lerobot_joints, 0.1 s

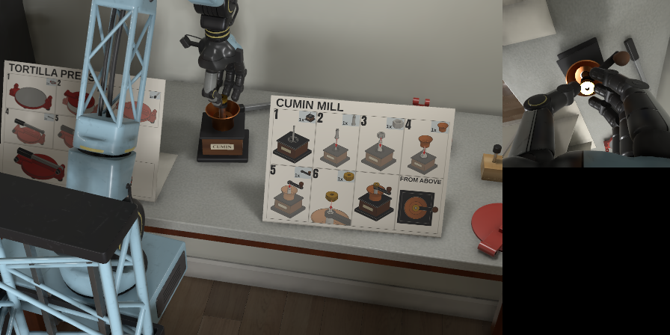R joints 0 25 1 107 -1 45 9, 697 0 172, 6 0 -100, 99 -14 6, 22, tips 0 -22 175, 30 14 176, 0 24 178, -30 16 176. Torso joints 527. Camera -782 -582 1237, 73 25 -63, 32 -95 0
{"j1.pos": 0.5, "j2.pos": 24.8, "j3.pos": 0.7, "j4.pos": 106.9, "j5.pos": -0.6, "j6.pos": 45.0, "j7.pos": 8.8, "grip.pos": 14, "thumb_x.pos": 0.0, "thumb_y.pos": -21.6, "thumb_z.pos": 175.1, "index_x.pos": 30.3, "index_y.pos": 14.3, "index_z.pos": 176.3, "middle_x.pos": 0.0, "middle_y.pos": 23.7, "middle_z.pos": 177.8, "ring_x.pos": -30.3, "ring_y.pos": 16.0, "ring_z.pos": 176.1, "t1.pos": 527.4}

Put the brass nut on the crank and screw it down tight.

{"j1.pos": -4.8, "j2.pos": 25.1, "j3.pos": -5.2, "j4.pos": 106.5, "j5.pos": 1.1, "j6.pos": 45.5, "j7.pos": 29.5, "grip.pos": 5, "thumb_x.pos": 0.0, "thumb_y.pos": -13.9, "thumb_z.pos": 172.5, "index_x.pos": 30.3, "index_y.pos": 14.2, "index_z.pos": 176.4, "middle_x.pos": 0.0, "middle_y.pos": 12.5, "middle_z.pos": 174.3, "ring_x.pos": -30.3, "ring_y.pos": 16.6, "ring_z.pos": 176.0, "t1.pos": 527.4}
